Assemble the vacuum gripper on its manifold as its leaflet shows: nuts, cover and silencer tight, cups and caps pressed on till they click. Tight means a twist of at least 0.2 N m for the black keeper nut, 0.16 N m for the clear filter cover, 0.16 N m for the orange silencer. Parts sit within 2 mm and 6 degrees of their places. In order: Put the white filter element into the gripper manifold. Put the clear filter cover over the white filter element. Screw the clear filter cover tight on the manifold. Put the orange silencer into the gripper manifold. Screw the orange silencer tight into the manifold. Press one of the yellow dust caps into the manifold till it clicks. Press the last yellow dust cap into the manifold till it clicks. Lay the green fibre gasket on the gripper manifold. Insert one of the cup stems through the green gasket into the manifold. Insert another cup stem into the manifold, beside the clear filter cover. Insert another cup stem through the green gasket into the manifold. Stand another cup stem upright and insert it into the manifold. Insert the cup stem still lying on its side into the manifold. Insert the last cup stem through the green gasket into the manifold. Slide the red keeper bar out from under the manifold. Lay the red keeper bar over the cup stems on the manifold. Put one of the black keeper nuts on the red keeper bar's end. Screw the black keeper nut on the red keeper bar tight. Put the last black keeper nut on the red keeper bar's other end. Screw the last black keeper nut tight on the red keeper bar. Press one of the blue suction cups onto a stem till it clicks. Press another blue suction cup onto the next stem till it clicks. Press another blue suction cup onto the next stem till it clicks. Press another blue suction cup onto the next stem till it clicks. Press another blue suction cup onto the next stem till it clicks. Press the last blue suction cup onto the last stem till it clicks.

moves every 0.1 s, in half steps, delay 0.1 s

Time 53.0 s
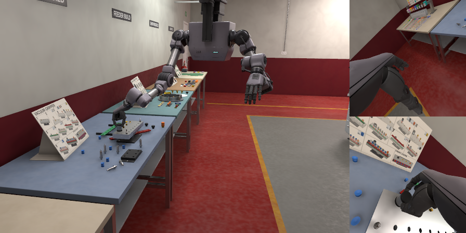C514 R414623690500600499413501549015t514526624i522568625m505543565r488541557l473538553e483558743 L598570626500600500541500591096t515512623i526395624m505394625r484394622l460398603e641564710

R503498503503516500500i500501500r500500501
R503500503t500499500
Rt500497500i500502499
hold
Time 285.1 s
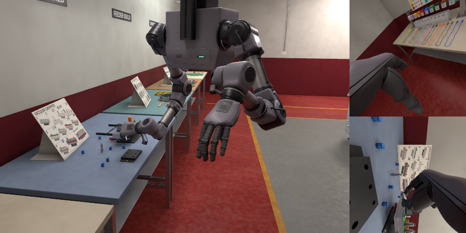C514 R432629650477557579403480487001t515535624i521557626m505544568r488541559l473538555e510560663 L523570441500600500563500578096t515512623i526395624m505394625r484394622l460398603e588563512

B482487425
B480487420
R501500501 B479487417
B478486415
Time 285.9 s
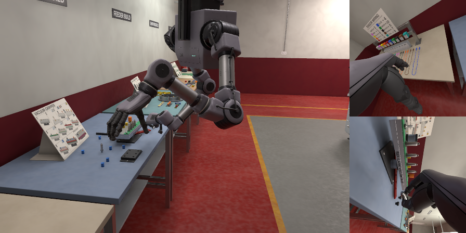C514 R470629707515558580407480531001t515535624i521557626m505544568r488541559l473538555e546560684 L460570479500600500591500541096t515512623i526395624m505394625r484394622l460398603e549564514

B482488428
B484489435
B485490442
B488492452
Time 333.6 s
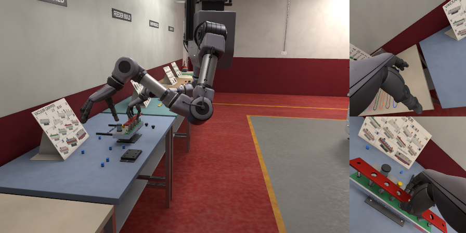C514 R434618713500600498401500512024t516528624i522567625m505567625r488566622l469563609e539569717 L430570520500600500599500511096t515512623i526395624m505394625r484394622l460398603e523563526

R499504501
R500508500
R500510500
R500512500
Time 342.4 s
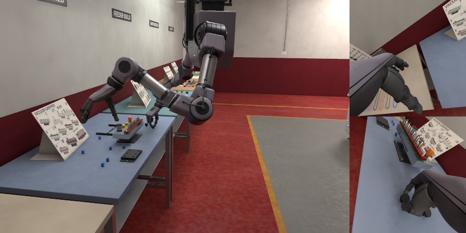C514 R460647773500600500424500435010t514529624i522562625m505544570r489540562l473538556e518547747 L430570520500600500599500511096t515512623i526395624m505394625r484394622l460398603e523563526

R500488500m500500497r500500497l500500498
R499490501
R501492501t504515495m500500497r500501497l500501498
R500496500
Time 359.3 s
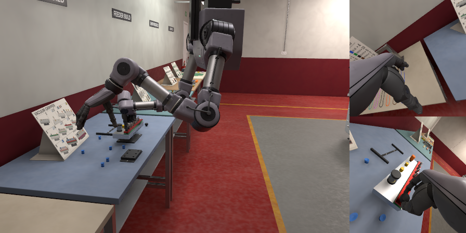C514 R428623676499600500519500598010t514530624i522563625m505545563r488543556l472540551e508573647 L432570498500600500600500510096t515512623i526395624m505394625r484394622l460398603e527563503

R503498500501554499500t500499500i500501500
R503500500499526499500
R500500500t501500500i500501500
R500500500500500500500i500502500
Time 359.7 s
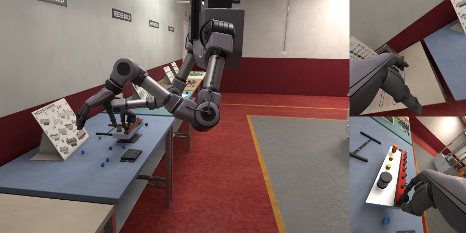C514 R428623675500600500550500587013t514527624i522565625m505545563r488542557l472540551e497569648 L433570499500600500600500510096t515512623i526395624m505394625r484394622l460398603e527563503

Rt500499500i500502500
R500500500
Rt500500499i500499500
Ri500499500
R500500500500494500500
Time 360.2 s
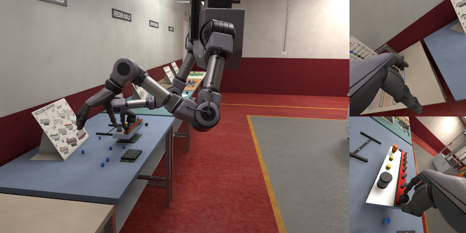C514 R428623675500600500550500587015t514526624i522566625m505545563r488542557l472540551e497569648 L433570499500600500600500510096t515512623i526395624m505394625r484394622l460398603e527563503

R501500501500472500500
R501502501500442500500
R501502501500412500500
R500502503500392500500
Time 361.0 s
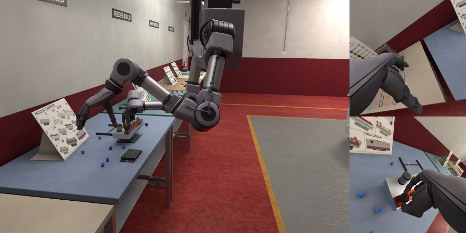C514 R428623676502600500445501583014t514526623i522566625m505545563r488542557l472540551e521576650 L433570499500600500600500510096t515512623i526395624m505394625r484394622l460398603e526563503

R496498501499378501500
R496498501499376501500m500500501
R497498500497378503500
R497498497496380501500
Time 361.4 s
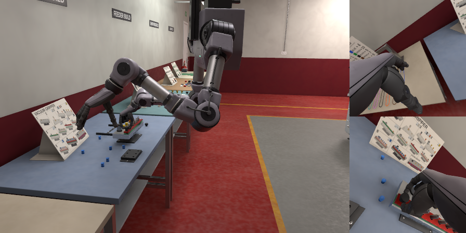C514 R427623677501600501403501523014t514526623i522566625m505545563r488542557l472540551e532577667 L433570499500600500600500510096t515512623i526395624m505394625r484394622l460398603e527563503

R496498498497380500500
R496498498497380500500
R497498497497380500500
R499498496496378498500i500499499
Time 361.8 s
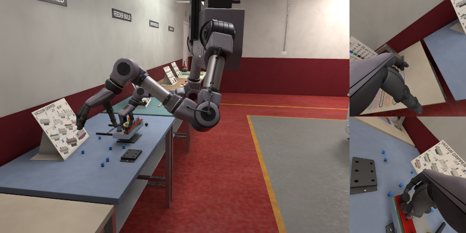C514 R427624676500600502425501434015t514526623i522567625m505545564r488542557l472540551e526572688 L433570499500600500600500510096t515512623i526395624m505394625r484394622l460398603e527563503

R497496497496376498500
R499496496496382498500t501499501i500501500m500499511r500499509l501498508
R499496496497402497500t501502501i500503501
R502498496499432499500t501503501m500499509r500499508
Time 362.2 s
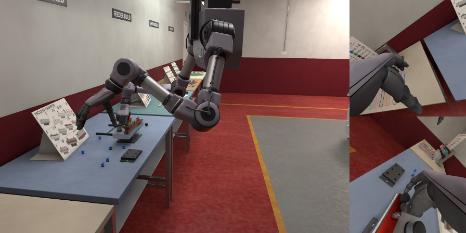C514 R427623676499600500499500400015t514526624i522567625m505544569r489540561l473538555e505567690 L433570499500600500600500510096t515512623i526395624m505394625r484394622l460398603e526564503

R500498500500488497500t500504500
R500500500500542497500i500496499m500500499
R500500503501586499500t501510497i499489497m500500497r500500498l500500498
R503500503500610500500t502517495i498482495r500500497
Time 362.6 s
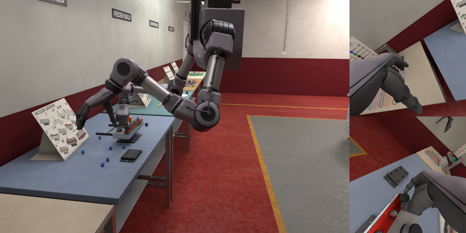C514 R426623676500600501497501400012t514528624i522567625m505543574r489540566l473538559e500566688 L432570499500600500600500510096t515512623i526395624m505394625r484394622l460398603e526563503

R504500502499618501500t503520493i498482493m500500497l500500497
R501500501497622503500t504519494i499481494m500500497r500500497
R501500501500622503500i498481493m500500497r500500497l500500498
R501500501500622503500m500500497l500500498
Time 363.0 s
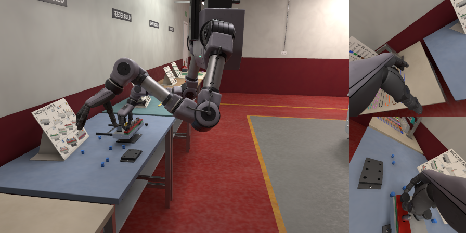C514 R427623676501600500424501435008t512531624i522564625m505544570r489540562l473538556e521570692 L433570499500600500600500510096t515512623i526395624m505394625r484394622l460398603e527563503

R501500501500622503500m500500497r500500497l500500498
R504500502501620501500m500500497l500501498
R503500500503624500500
R503500500503622500500t505519494m500500497r500501498l500501498
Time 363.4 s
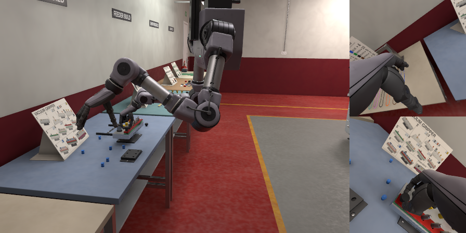C514 R427623676501600499401501514008t513531624i522564625m505544566r489540559l473538554e532576673 L433570498500600500600500510096t515512623i526395624m505394625r484394622l460398603e527563503

R503500500503622500500
R503500500503622500500
R504500499503622500500m500501499r500501498l500501499
R503500497504624499500
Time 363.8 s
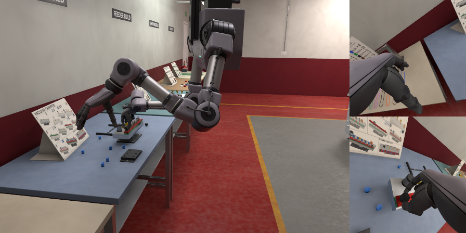C514 R428623676500600499447501585008t513531624i522564625m505544564r488541557l473539552e525577653 L433570498500600500600500510096t515512623i526395624m505394625r484394622l460398603e527563503

R501500499503620497500
R501500499501616499500t504514496i499487496r500501500
R503500500501598499500t501504499i500496499r500500501
R503500500501572499500t501500500i500501500
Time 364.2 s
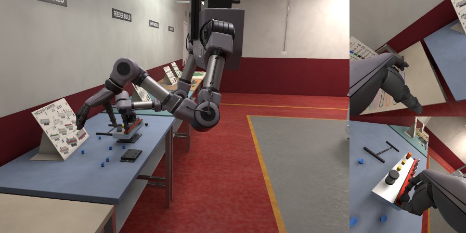C514 R428623675499600500518500598009t513530624i522564625m505545563r488542556l472540551e505572647 L432570498500600500600500510096t515512623i526395624m505394625r484394622l460398603e527564503

R503500500499540499500t500499500
Ri500502500
Rt501500500
R499500501t501500500i500502500
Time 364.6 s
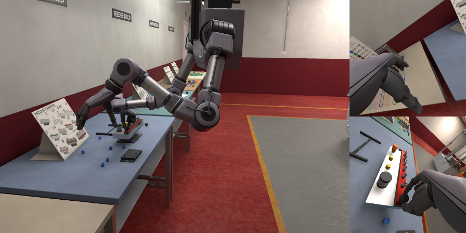C514 R428623675500600500550500587012t512528624i522565625m505545563r488542557l472540551e497569648 L433570499500600500600500510096t515512623i526395624m505394625r484394622l460398603e527563503

Ri500501500
Ri500499500
R499500501t501500499
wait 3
R500500503500496500500t500501500
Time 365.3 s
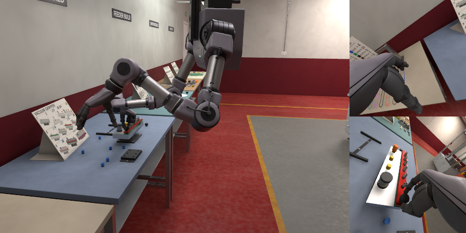C514 R428623676500600500550500587014t513527623i522565625m505545563r488542557l472540551e496569648 L433570498500600500600500510096t515512623i526395624m505394625r484394622l460398603e527563503

R500500503500474500500
R500500503500446500500t500502500
R501502501500414500500
R501502501500392500500
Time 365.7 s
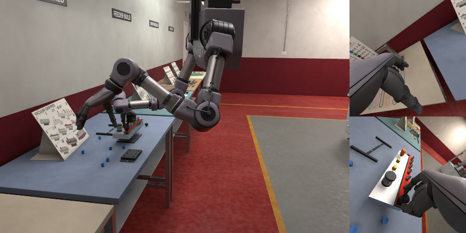C514 R428623676500600499526500597014t513526624i522565625m505545563r488542557l472540551e501571648 L433570498500600500600500510096t515512623i526395624m505394625r484394622l460398603e526563503

R503500503501382501500t500503500
R498500504501378501500
R498500504500378503500
R497498503500376503500
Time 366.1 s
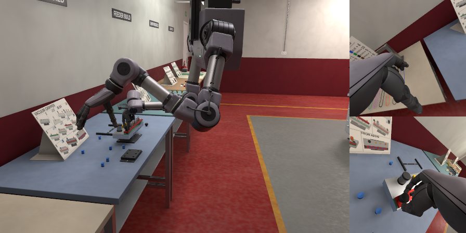C514 R428624676501600500447501585013t513527624i522565625m505545563r488542557l472540551e520576650 L433570498500600500600500510096t515512623i526395624m505394625r484394622l460398603e527563503

R497498503500378503500
R496498501499380501500
R494498500499376501500t500500499
R496498498497378500500t500500499
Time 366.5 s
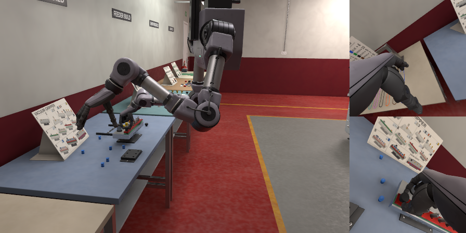C514 R427624677501600501403501525012t513528624i522566625m505545563r488542557l472540551e532577666 L433570498500600500600500510096t515512623i526395624m505394625r484394622l460398603e527563503

R497498497497380500500t500499500
R497498497497378500500
R497498497496378498500
R497498497496378498500i500498499
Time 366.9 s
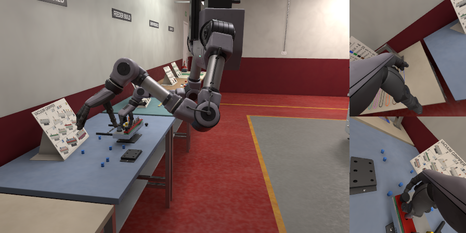C514 R427624676500600502424502435013t513527624i522567625m505545563r488542557l472540551e526572688 L433570499500600500600500510096t515512623i526395624m505394625r484394622l460398603e527563503

R497496497496378498500
R500496497496382498500t502500501i500501501m500499511r500498509l501498508
R500496497497402497500t502503501i500502501
R502498496499430499500t502504499i500497499
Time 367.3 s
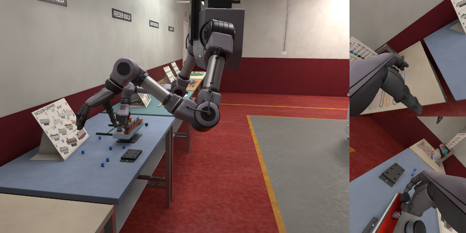C514 R426623676499600501497501400013t514527624i522568626m505543568r489540561l473538555e505567690 L433570498500600500600500510096t515512623i526395624m505394625r484394622l460398603e527564503

R500498497499482499500t502513496i499487496m500501500r500501500l500500499
R500500500500536497500t502520493i498480493m500500497r500500497
R501500504500582497500t502522493i499481494r500500497
R500500503500606500500t503520494m500500497r500500497l500500498
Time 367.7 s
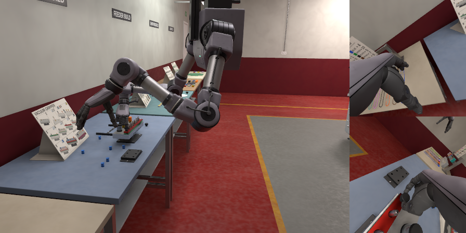C514 R426623676500600501498501400008t514531623i522564624m505544571r489540563l473538557e500566688 L433570499500600500600500510096t515512623i526395624m505394625r484394622l460398603e526563503

R500500503499618501500m500500497r500500497l500500498
R500500503500622503500t505519494m500500497l500500498
R500500503500622503500m500500497r500501497l500501498
R500500503500620503500
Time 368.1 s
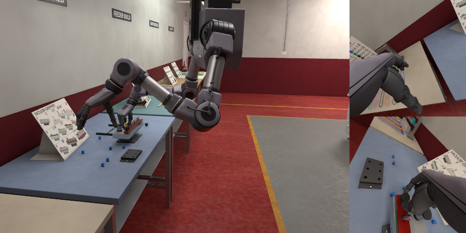C514 R427623676501600500425501434008t513531624i522564625m505544568r489540560l473538554e521570692 L433570498500600500600500510096t515512623i526395624m505394625r484394622l460398603e527563503

R500500503501620501500m500500497r500501497l500501498
R501500501501622501500
R501500501503622500500
R503500503503620500500m500501498r500501499l500501498
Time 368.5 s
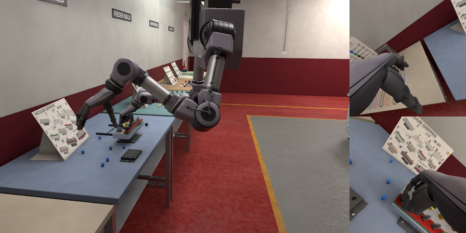C514 R427623676500600498401501513008t514531624i522564625m505544565r488541557l473539552e532576674 L433570498500600500600500510096t515512623i526395624m505394625r484394622l460398603e527563503

R501500501503622500500
R501500501504622499500
R503500500504622499500
R503500500504624499500
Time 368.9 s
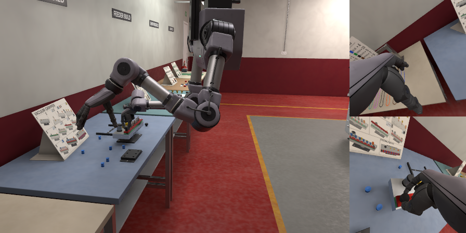C514 R428623676500600499444501583009t514530624i522563625m505545563r488542556l472540551e525577654 L433570498500600500600500510096t515512623i526395624m505394625r484394622l460398603e527563503

R503500500501624499500
R500500500501618499500t504516495i499487495
R501500501503598497500t502506499i500496499
R501500501502578496500t501500500i500501500
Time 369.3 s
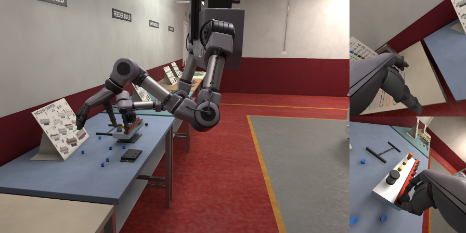C514 R428623676499600499516501599009t513530624i522563625m505545563r488542556l472540551e506573647 L432570498500600500600500510096t515512623i526395624m505394625r484394622l460398603e527564503

R501500501500544497500t501500500
R501500501t501500500i500502500
hold
Rt501499499i500503500
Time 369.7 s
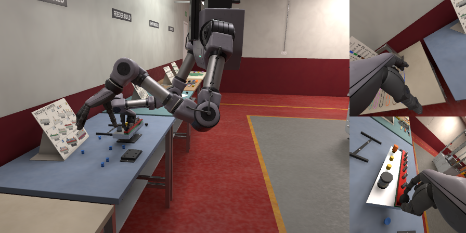C514 R428623676500600500550500587013t513527625i522565625m505545563r488542556l472540551e497569648 L433570498500600500600500510096t515512623i526395624m505394625r484394622l460398603e527563503

R501500501500496500500i500501500
R501500501500474500500
R501500501500446500500t501501500i500499500
R499502501500416500500
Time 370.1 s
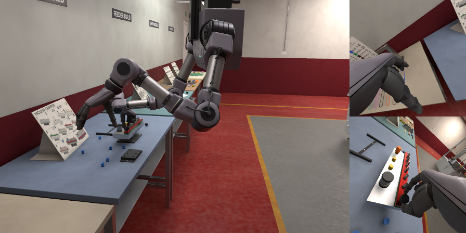C514 R428623676500600500544500590015t513525624i522566625m505545563r488542556l472540551e498570648 L432570499500600500600500510096t515512623i526395624m505394625r484394622l460398603e527563503

R500502503500394500500
R500500503500380500500t500502500
R501500504501378501500
R497500503500378503500
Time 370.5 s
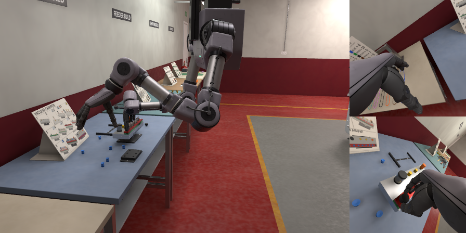C514 R428623676501600500466501594014t514526624i522566625m505545563r488542556l472540551e515575649 L433570498500600500600500510096t515512623i526395624m505394625r484394622l460398603e526563503

R497500503499378501500
R496498501499378501500
R496498501500378503500
R497498500499380501500t499500500
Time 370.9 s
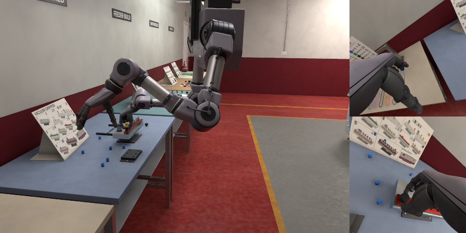C514 R427624677501600501406501535013t514527624i522566625m505545563r488542556l472540551e530577661 L433570499500600500600500510096t515512623i526395624m505394625r484394622l460398603e526563503

R496498498497378500500
R496498498497380500500
R497498497496380501500
R497498497496380498500
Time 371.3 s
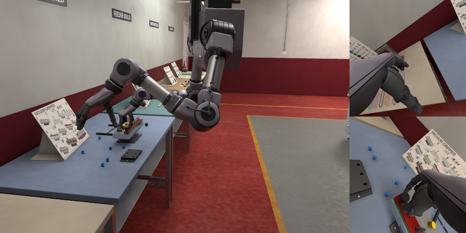C514 R427624677500600502412501453014t513527624i522567625m505545563r488542556l472540551e529574684 L433570499500600500600500510096t515512623i526395624m505394625r484394622l460398603e527563503

R497496497496378498500
R497496497496378498500i500498500
R502498496496380498500t502501500i500501500m500499511r500498510l501498509
R499496496497398497500t502500500
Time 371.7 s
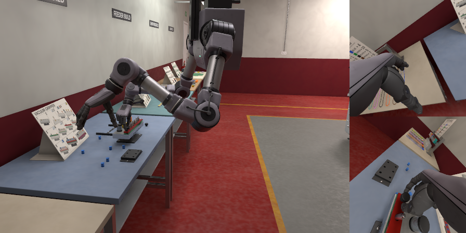C514 R426624676499600501478501402014t513527624i522567625m505545563r488542556l472540551e511568692 L433570499500600500600500510096t515512623i526395624m505394625r484394622l460398603e526563503

R502496496499426499500t502506499i500495499r500499507l500499507
R501498499499482499500t502513497i499488497m500501500r500500499l500500499
R500500500500538497500t502519494i499481494m500500497
R500502503500582497500t502519494r500500497
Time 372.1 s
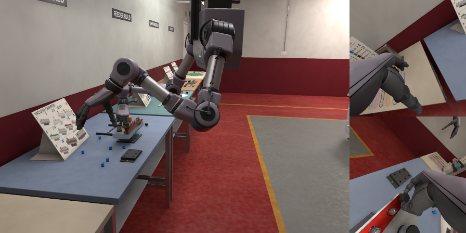C514 R426623676499600500512500401010t515530624i522565625m505544572r489540564l473538558e498565687 L432570498500600500600500510096t515512623i526395624m505394625r484394622l460398603e526563503

R500500503500608500500t503519494i498482493m500500497r500500497l500500498
R501500504500620503500m500500497l500500498
R500500503500620503500m500500497r500500497l500500498
R500500503500624503500m500500497r500501497l500501498
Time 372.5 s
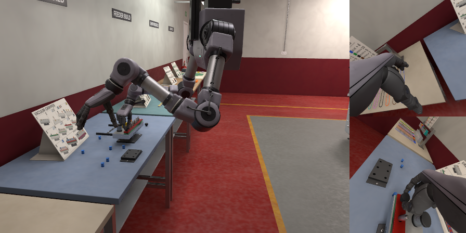C514 R427624676501600501441501419008t513531623i522564625m505544568r489540560l473538555e516569693 L433570498500600500600500510096t515512623i526395624m505394625r484394622l460398603e527563503

R500500503500620503500
R501500504501620501500t505518494m500500497r500501498l500501498
R501500504501620501500
R503500503503622500500
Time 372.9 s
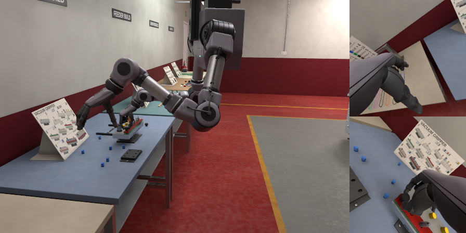C514 R427624676501600499402501481008t514531624i522564625m505544566r488541558l473539553e531575680 L433570498500600500600500510096t515512623i526395624m505394625r484394622l460398603e527563503

R501500501503620500500m500501498r500501499l500501499
R501500501503620500500
R501500501503622500500
R501500501504622499500
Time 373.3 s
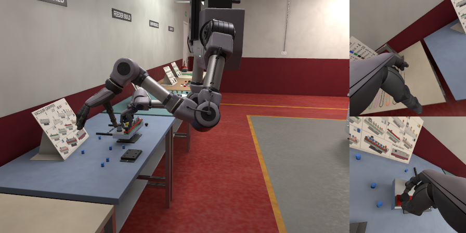C514 R428624676500600498428501569009t515530624i522564624m505545563r488542556l472540552e529577658 L433570498500600500600500510096t515512623i526395624m505394625r484394622l460398603e527563503

R503500500503624497500
R501500499503624497500
R501500499503618497500t503515495i499488496
R501500501503600497500t501505499i500496499
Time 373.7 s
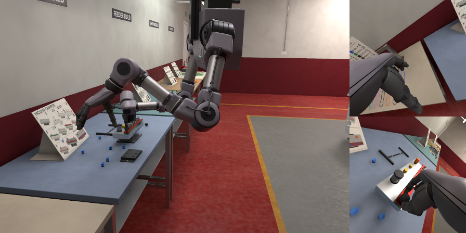C514 R428624676499600499506501600009t514530624i522563624m505545563r488543556l472540552e511574648 L433570498500600500600500510096t515512623i526395624m505394625r484394622l460398603e527564503

R501500501500576497500t501500500i500501500
R501500501500542497500t501500500
R501500501500516497500t501500500i500501500
R501500501t501500500i500501500
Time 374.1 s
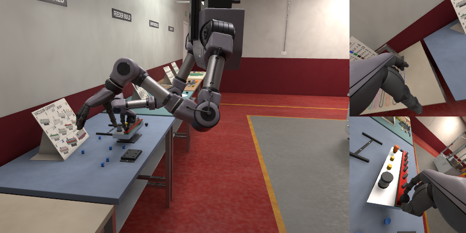C514 R428624676499600501549500587013t513527624i522565624m505545563r488543556l472540552e497569648 L433570499500600500600500510096t515512623i526395624m505394625r484394622l460398603e527563503

hold
R501500501499496499500t502501500
R501500501499474499500t502502499i500499500
R500502503500446500500
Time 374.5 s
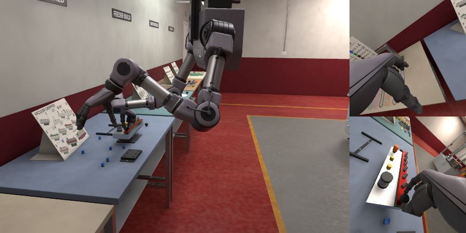C514 R428623676500600500547500588014t514526624i522565624m505545563r488543556l472540552e497569648 L433570498500600500600500510096t515512623i526395624m505394625r484394622l460398603e527563503

R500502503500414500500
R500502503500392500500
R503500503500384500500t500503500
R501500504501378501500
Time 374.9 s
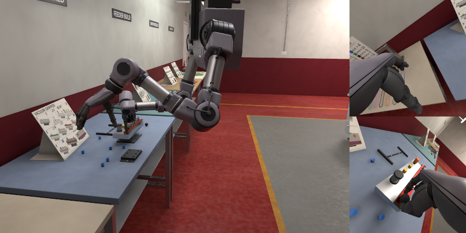C514 R428624676501600500486500599014t515526624i522564624m505545563r488543556l472540552e510574648 L433570498500600500600500510096t515512623i526395624m505394625r484394622l460398603e526563503

R498500504500378503500t500503500
R497500503499376501500i500499500
R496498501499376501500t499503499
R496498501499378501500
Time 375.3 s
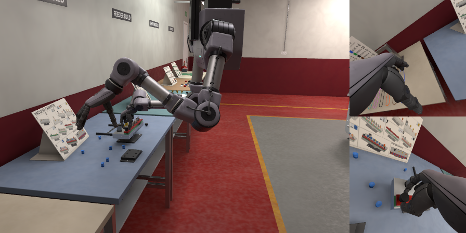C514 R428624677501600501416501554013t515528624i522565625m505545563r488543556l472540552e528577657 L433570499500600500600500510096t515512623i526395624m505394625r484394622l460398603e526563503

R496498498499378501500i500497499
R496498498497380503500
R497498497496378501500
R497498497496378498500t500501500
